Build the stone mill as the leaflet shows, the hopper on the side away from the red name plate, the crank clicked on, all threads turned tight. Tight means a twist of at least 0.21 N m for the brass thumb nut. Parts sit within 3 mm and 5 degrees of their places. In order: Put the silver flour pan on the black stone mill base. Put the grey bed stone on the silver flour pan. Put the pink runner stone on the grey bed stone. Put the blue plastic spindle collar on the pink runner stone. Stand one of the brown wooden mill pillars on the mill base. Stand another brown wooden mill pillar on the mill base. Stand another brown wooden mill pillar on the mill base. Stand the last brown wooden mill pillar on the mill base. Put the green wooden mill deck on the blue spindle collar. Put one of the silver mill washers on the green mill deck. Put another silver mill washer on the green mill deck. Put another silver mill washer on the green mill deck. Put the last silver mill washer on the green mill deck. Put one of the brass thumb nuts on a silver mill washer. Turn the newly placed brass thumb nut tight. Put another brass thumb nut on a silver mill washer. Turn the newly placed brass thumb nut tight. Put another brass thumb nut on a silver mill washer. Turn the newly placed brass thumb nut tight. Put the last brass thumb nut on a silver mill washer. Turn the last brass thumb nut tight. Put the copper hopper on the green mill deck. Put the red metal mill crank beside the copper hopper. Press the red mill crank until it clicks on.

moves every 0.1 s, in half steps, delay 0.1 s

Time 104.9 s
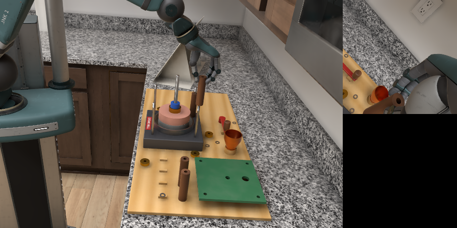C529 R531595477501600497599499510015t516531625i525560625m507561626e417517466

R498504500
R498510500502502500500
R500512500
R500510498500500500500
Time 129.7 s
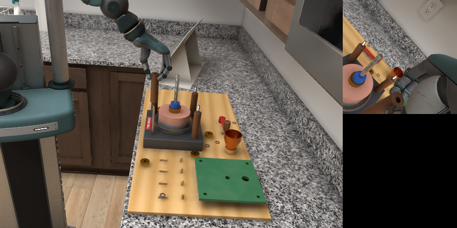C529 R494596477503600498599497512014t515531624i524562625m507560625e383510464

R500510500
R500506500
hold
hold
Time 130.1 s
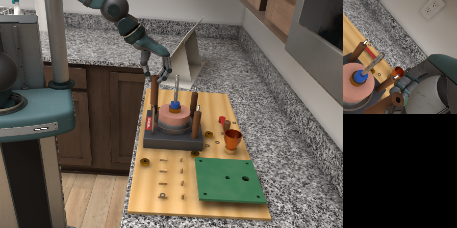C529 R494597477503600498599497512014t515531624i524562625m507560625e384510464

hold
R500514500
R500530500
R500552500
R500570498
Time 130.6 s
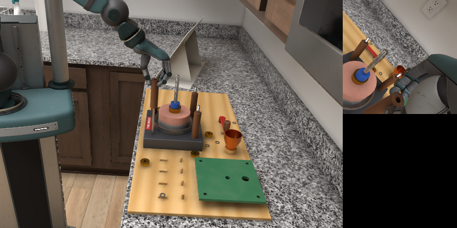C529 R495601477503600498599497512014t515532624i524562625m507559625e386510464

R500584498
R500582500
R498572500500500500500
R500560500
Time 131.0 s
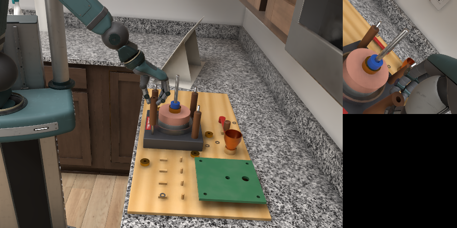C529 R494616477503600498599497512014t515531624i524562625m507559625e395511465

R500544500
R500526500
R498510500
hold
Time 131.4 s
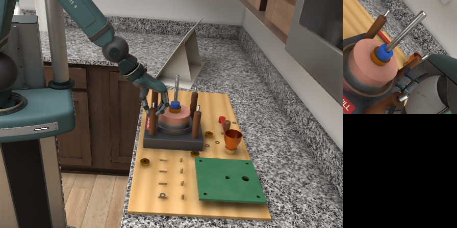C529 R494626477503600498599497512014t515531624i524562625m507559625e402512465

hold
R500500500t501511497i499494498m500495498
Rt501500500i500499500m500499500
Rt500498500i500502500m500502500
Rt500496500i500504500m500504500
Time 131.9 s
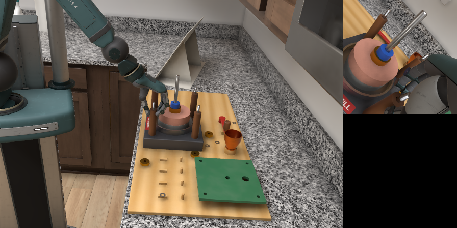C529 R494626477503600498599497512017t515530625i524563625m507560626e403512465

Rt500493500i500509500m500511500
Rt500493500m500511500
Rt500496500i500504500m500507500
hold
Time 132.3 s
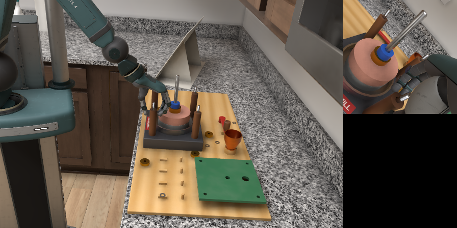C529 R494626477503600498599497512033t515523625i524571625m507570626e403512465

Rm500499500
hold
Rt500501500
hold
R500494500
R500482500
R500468500
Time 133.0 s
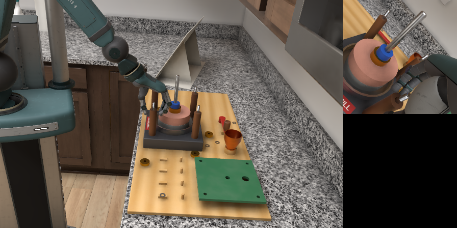C529 R494626477503600498599497512032t515523625i524571625m507570626e402512465

R498456500
R498458500
R500470500
R502484500
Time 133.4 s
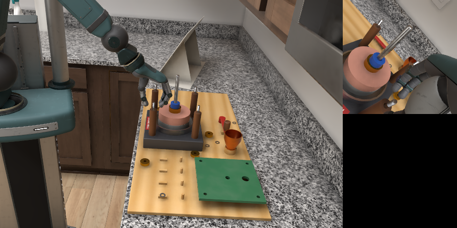C529 R494617477503600498599497512032t515523625i524571625m507570626e396511465

hold
hold
hold
B504500500
B515500500
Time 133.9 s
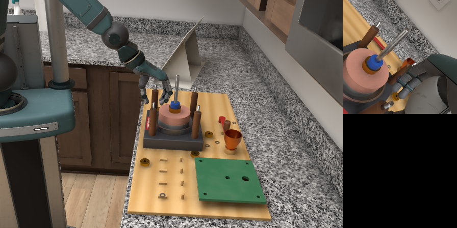C529 R495616477503600498599497512032t515523625i524571625m507570626e395511465

B530500499
R501500494 B544500499
B554500499
B557500499
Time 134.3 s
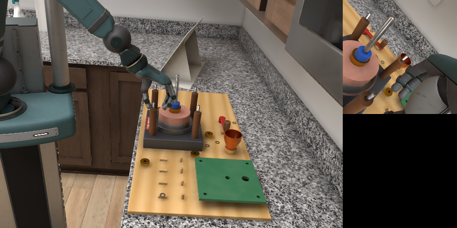C529 R498616467503600498599497512032t515523625i524571625m507570626e398511454

B555500499
B548500499
B537500499
B522500499
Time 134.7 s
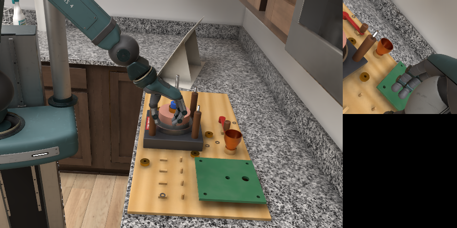C529 R505616444503600498599497511032t515523625i524571625m507570626e405511432

hold
hold
hold
hold
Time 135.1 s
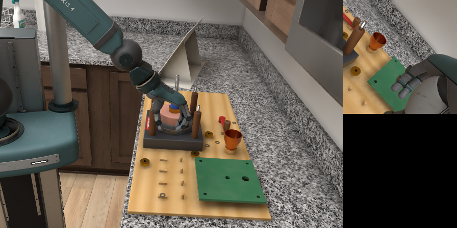C529 R506616439503600498599497511032t515523625i524571625m507570626e407511427

hold
hold
hold
R512506498t500498500i500501500m500502500
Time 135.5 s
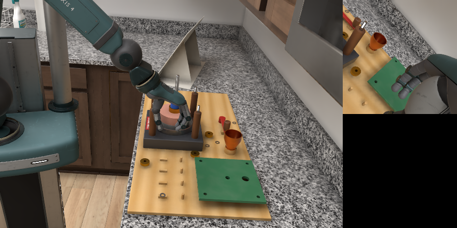C529 R506616439503600498599497511032t515523625i524571625m507570626e407511427

R529512493500502500500
R555522491500504500500
R577532488500506502500
R591540484500506502500
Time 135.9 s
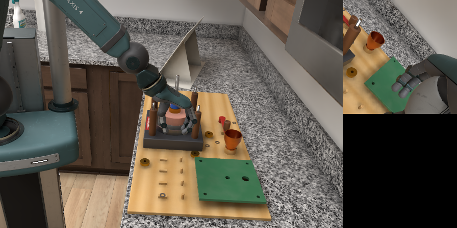C529 R512619438503600498599497510035t515522625i524572625m507572626e414512428

R596542481500506500500
R596540481502506500500
R598540481502506500500
R598540481502506500500
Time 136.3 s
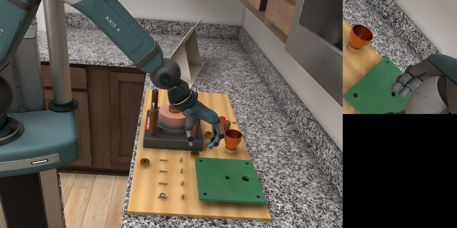C529 R532627435501600499600499506035t515522625i524572625m507572626e434520428

R598542481502506500500
R595540483
R589536484500504498500
R574530484
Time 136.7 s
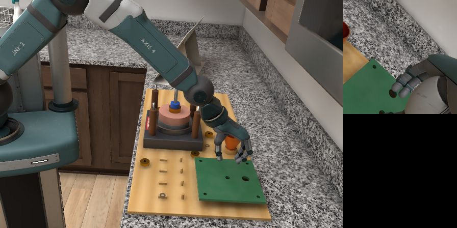C529 R552636431500600500600500502035t515522625i524572625m507572626e452532427

R561524486500504500500
R541516492
R526510496
hold
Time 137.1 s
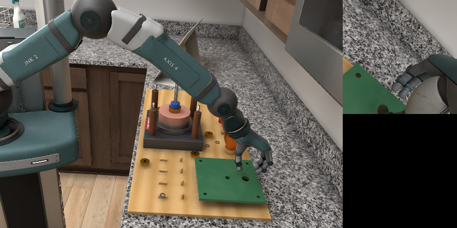C529 R565641429499600500600501500035t515522625i524572625m507572626e461543426

R502500498500500498500
hold
hold
R508510501
